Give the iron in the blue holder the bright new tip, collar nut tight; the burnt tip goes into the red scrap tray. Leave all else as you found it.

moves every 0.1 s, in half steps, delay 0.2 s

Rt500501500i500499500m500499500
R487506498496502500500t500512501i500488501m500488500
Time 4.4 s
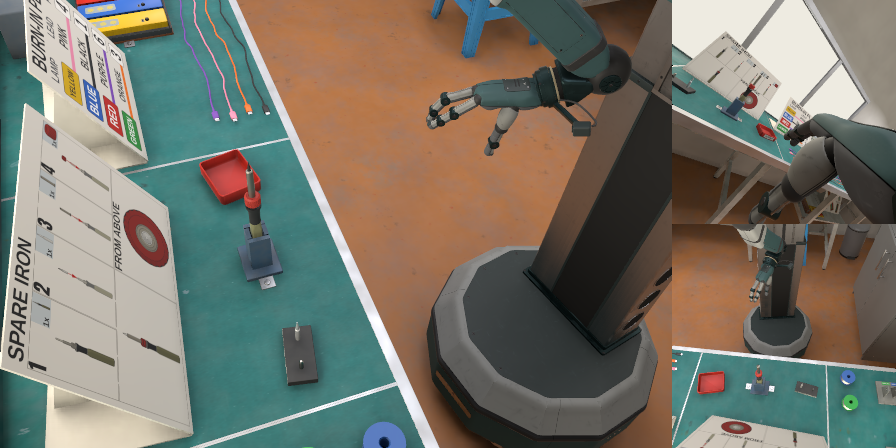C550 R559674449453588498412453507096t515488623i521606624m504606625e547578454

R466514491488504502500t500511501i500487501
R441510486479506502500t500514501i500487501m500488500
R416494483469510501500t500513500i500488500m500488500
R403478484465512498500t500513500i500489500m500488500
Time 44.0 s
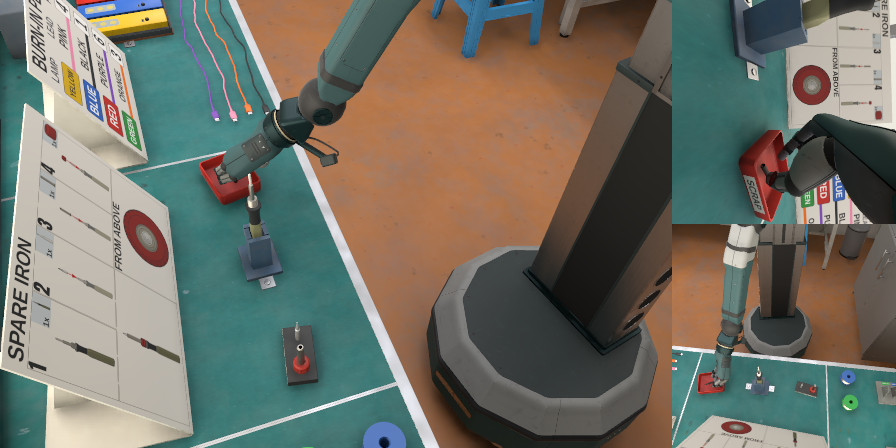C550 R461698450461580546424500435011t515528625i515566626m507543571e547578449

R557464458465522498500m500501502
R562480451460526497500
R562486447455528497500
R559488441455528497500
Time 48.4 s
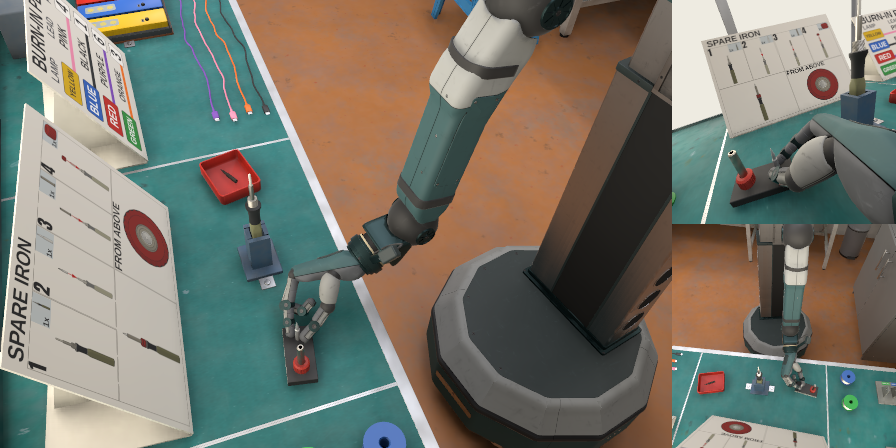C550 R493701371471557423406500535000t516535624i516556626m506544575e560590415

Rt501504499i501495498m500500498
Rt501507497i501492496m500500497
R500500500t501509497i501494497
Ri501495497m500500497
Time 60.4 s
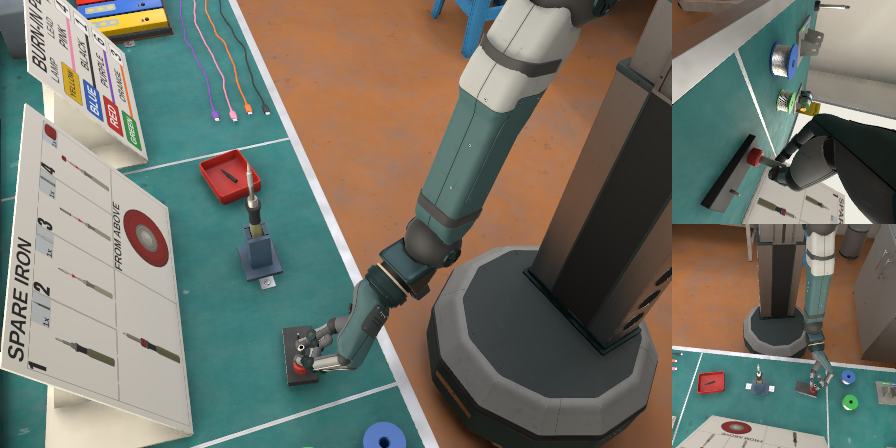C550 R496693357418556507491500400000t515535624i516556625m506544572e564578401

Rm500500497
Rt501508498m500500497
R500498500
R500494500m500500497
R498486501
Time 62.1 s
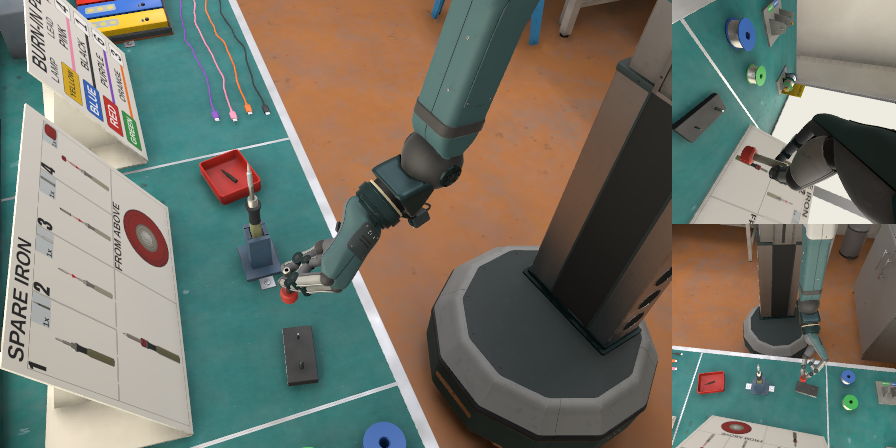C550 R490663372420558516482502402000t515536624i516556625m507545563e559545407

R472432567498514501500
R470434568498514501500
R471438570498514501500
R470440571499514503500
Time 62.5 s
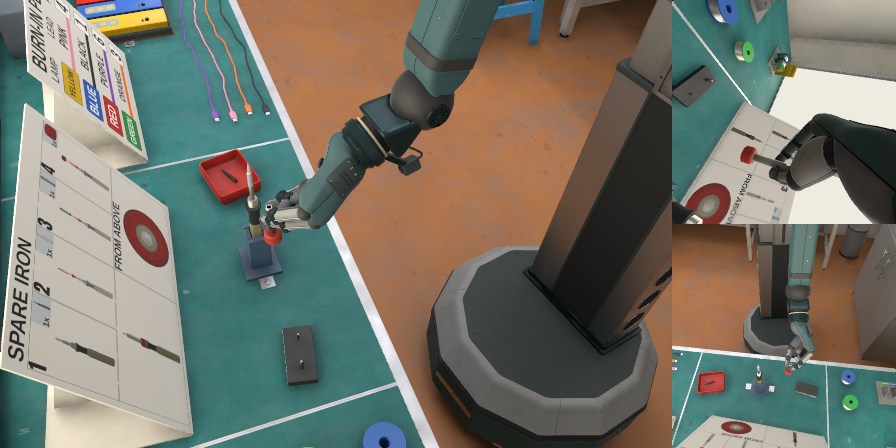C550 R485648385422558523472501404000t515536624i516556625m507545563e558531415

R472450567501512502500
R476466562502510504500
R483490545502508504500
R490508528
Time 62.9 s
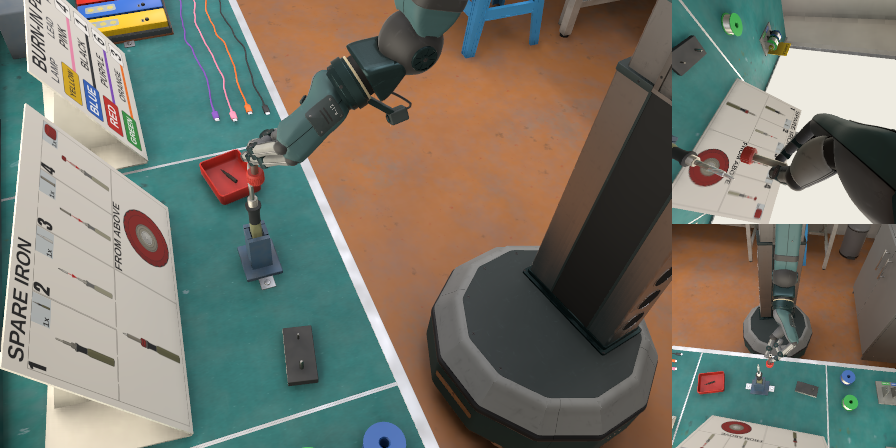C550 R479635400424558530463500407000t515536624i516556625m507545563e559521424

R495510512
hold
hold
hold
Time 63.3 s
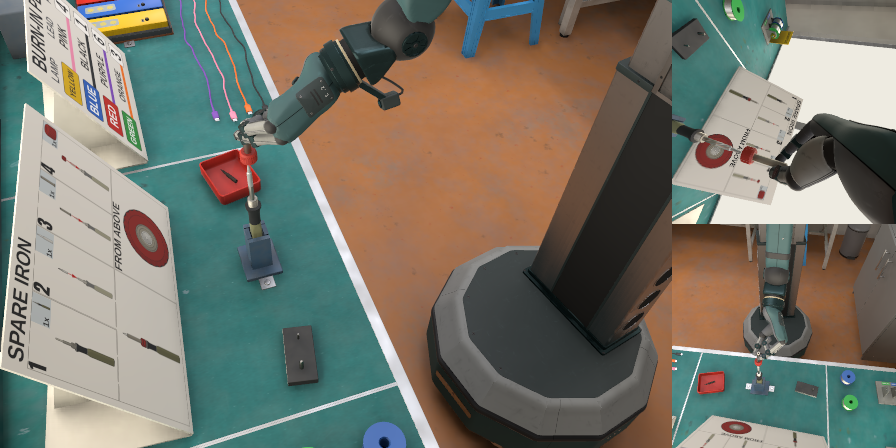C550 R476635406424556533460500408000t515536624i516556625m507545563e558521427

hold
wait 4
R499510503496504500500
R498520505491506500500
R497526504494504501500
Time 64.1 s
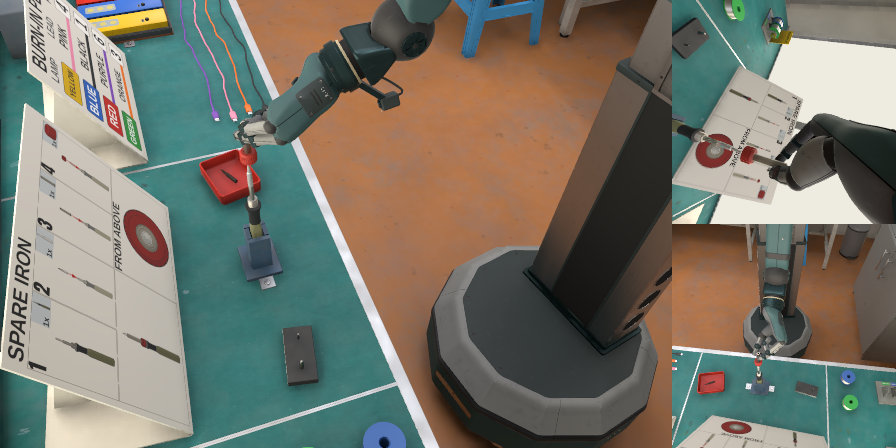C550 R476635406424556533459500409000t515536624i516556625m507545563e558522427

R499530503
R500528500
R502530499
R500532500
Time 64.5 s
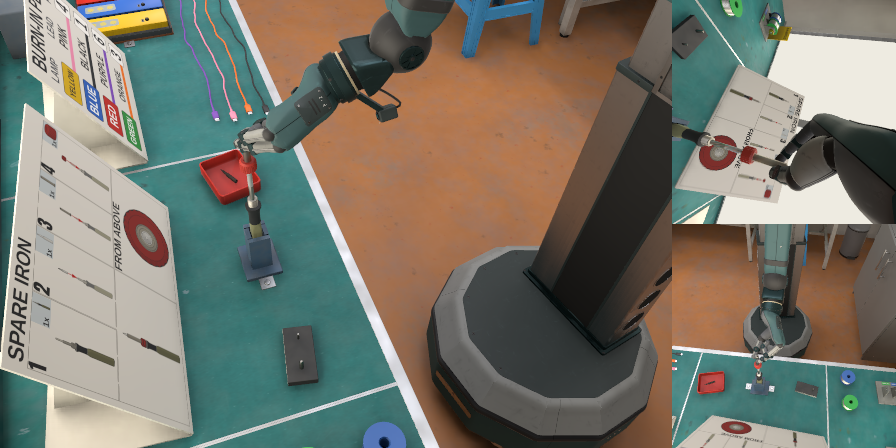C550 R476640407425557533457496410000t515536624i516556625m507545563e556526427

R500538500
R500542500
R502544499
R502540499
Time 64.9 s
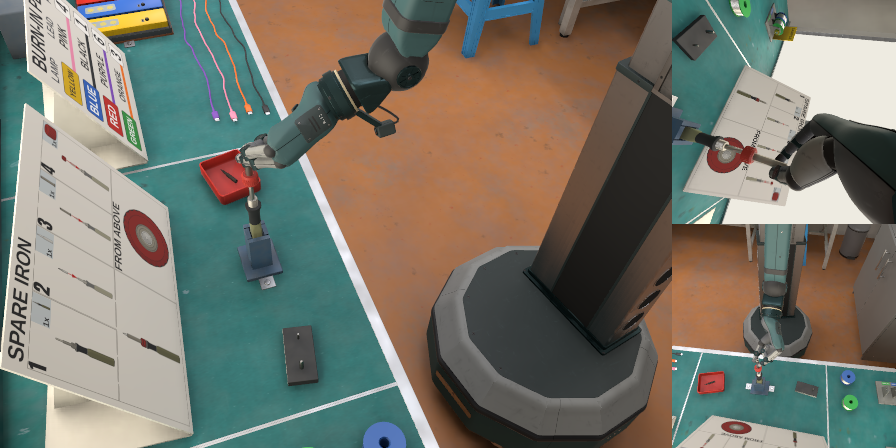C550 R476648407425557533457496410000t515536624i516556625m507545563e553532426

R502534499t501506498i501494498
R500520500t500502499i500498499
R500508500t500499500i500501500
Rt500497500i500503500
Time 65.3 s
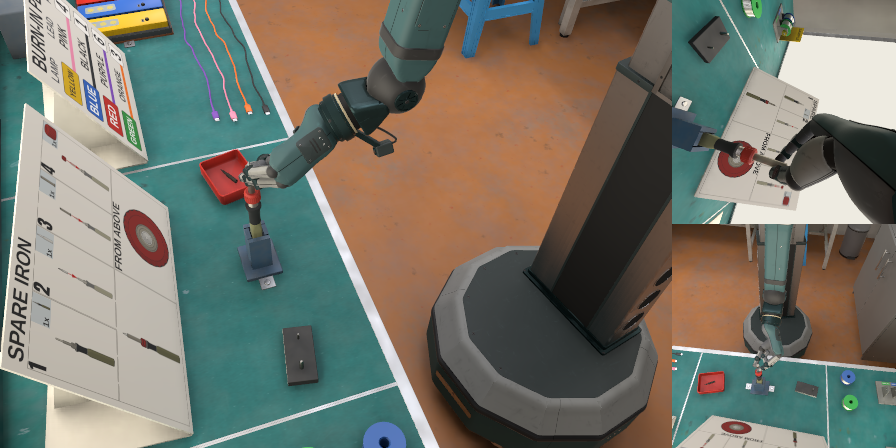C550 R476656407425557533457496410000t515536624i516556625m507545563e551540426

Rt500495500i499505500
Rt500492500i499509500m500498503
R504498498t500495500i499507500m500499503
R515488494498498501500m500499508
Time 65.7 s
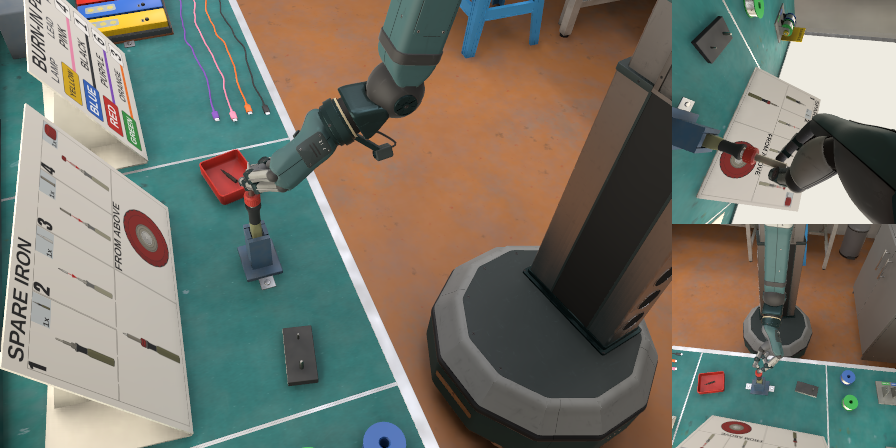C550 R476657407425557533457496410004t515533624i516559625m507545563e551541426

R527478488500496500500i500501500m500500505
R532478488500496500500
R527480490500496500500m500500502
R515488494
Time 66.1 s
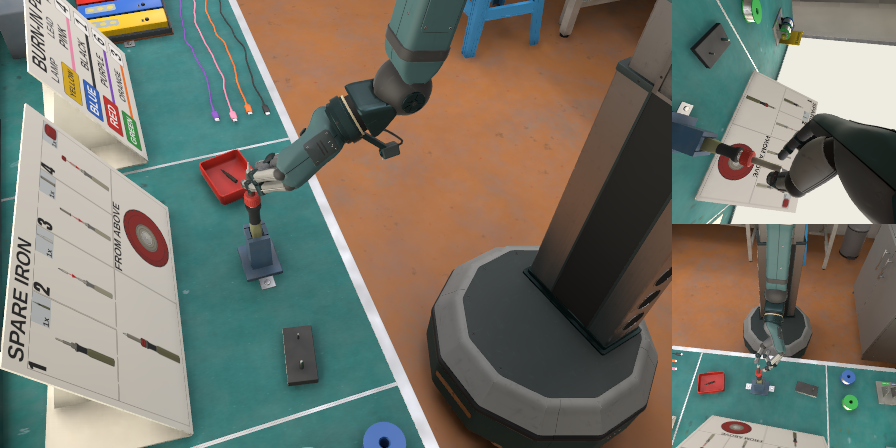C550 R479655406425557532459496409011t515528624i515566625m507543569e552538425

Rm499500502
Rm499500502
R500500500m500500502
Rm500500502
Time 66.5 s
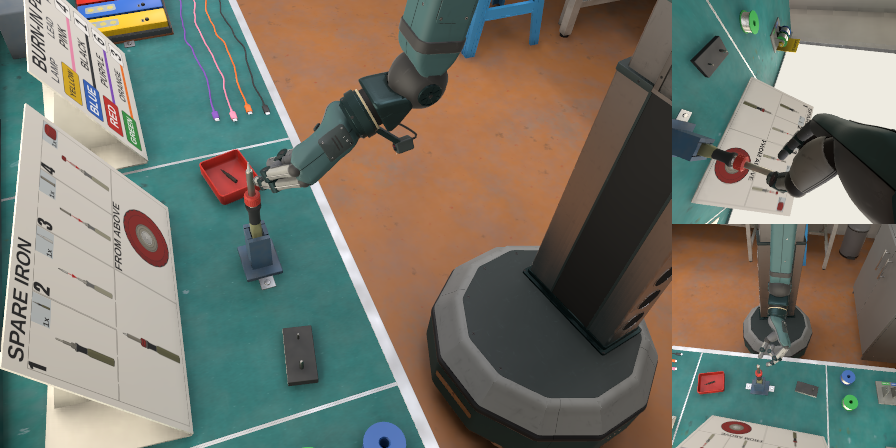C550 R483652404424557531460496408011t515528624i515566626m506543572e553535424

Rm500500502
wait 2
Rt504502500i500503500m500500502
Rt527513498i499522500m499501514
Rt546532486i502552492m498530546
Rt547549469i505564479m497582544
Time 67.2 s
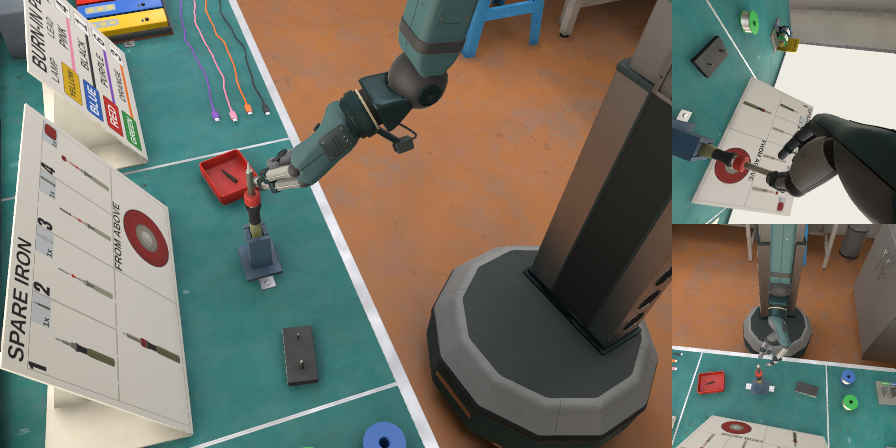C550 R483652404424557531460496408011t517529624i515568626m506543575e553535424

Rt523558457i509551476m499602516
Rt496549461i509527481m500579487
Rt487530475i507510491
Rt493511489i504505495m501510491
